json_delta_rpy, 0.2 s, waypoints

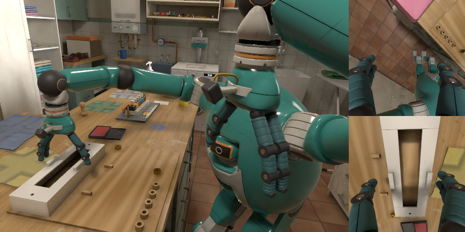R 622 -160 91, -1 -1 -100, 81 -59 -1, 126, tips 0 -74 146, 12 72 146, -12 72 146. L 369 295 292, 0 0 -100, 0 -100 0, 126, tips 0 75 145, 12 -74 147, -12 -74 147. Base. Camera 616 531 485, -44 -82 -36, -89 45 5

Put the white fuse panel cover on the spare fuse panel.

{"right": {"position": {"x": 1.2, "y": -6.9, "z": -5.5}, "rotation": {"roll": 0.1, "pitch": -0.5, "yaw": -1.3}, "thumb": {"thumb_x": 0.0, "thumb_y": 0.1, "thumb_z": -0.5}, "index": {"index_x": 0.0, "index_y": -0.1, "index_z": 0.1}, "middle": {"middle_x": 0.0, "middle_y": -0.1, "middle_z": 0.1}}}
